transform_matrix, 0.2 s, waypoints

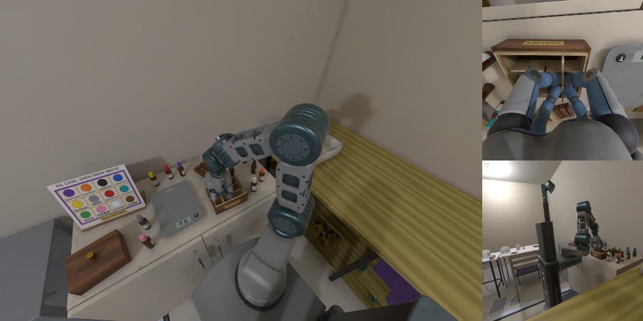R 413 -67 79, 17 -3 -99, 79 60 12, 13, tips 0 -16 157, 16 0 157, 0 16 157, -16 0 156. Base. Camera 5 114 712, 56 -42 -71, -60 -80 0
matrix: -0.588 0.791 0.170 0.413 0.799 0.601 -0.027 -0.067 -0.123 0.120 -0.985 0.079; gripper: 0.013; thumb: 0.000 -0.016 0.157; index: 0.016 0.000 0.157; middle: 0.000 0.016 0.157; ring: -0.016 0.000 0.156
base: 0.000 0.000 0.000

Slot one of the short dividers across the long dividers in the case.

matrix: -0.588 0.790 0.170 0.413 0.799 0.601 -0.027 -0.067 -0.124 0.120 -0.985 0.079; gripper: 0.027; thumb: 0.000 -0.023 0.157; index: 0.023 0.000 0.157; middle: 0.000 0.023 0.157; ring: -0.023 0.000 0.157
